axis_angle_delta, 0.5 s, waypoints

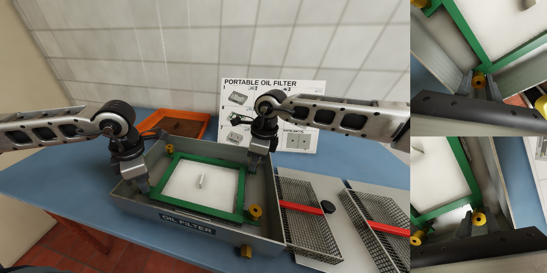R 473 -20 65, 0 0 -100, 99 -10 0, 27. L 293 272 66, 0 0 -100, -68 -73 0, 29. Base. Head 19 36. Camera 123 29 403, 77 26 -58, 32 -95 0

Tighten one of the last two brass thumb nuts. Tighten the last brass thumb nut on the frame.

right position: 0.0 -0.1 0.0; rotation: 0.00 0.00 1.00 11.2; gripper: 3.9
left position: -0.1 0.0 0.0; rotation: 0.00 0.00 1.00 10.5; gripper: 4.4
base: 0.0 0.0 0.0
